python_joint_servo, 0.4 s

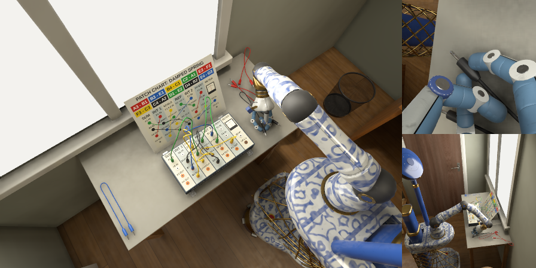R joints -19 65 -37 81 39 95 -7, 439 31 11, -65 29 -70, 64 -28 -71, 20, tips 0 28 102, 14 0 144, -13 1 143. Torso joints 458. Base. Camera 262 510 995, 30 -22 -93, -58 -82 1
arm.servo_j([-0.323, 1.127, -0.647, 1.418, 0.685, 1.652, -0.121])
arm.gripper.move(0.020)
arm.move_thumb(0.000, 0.028, 0.102)
arm.move_index(0.014, 0.000, 0.144)
arm.move_middle(-0.013, 0.001, 0.143)
torso.move(0.458)
base.move(0.000, 0.000, 0.000)

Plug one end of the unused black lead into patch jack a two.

arm.servo_j([-0.324, 1.136, -0.642, 1.419, 0.688, 1.644, -0.123])
arm.gripper.move(0.052)
arm.move_index(0.021, 0.032, 0.151)
arm.move_middle(-0.020, 0.032, 0.150)
torso.move(0.457)
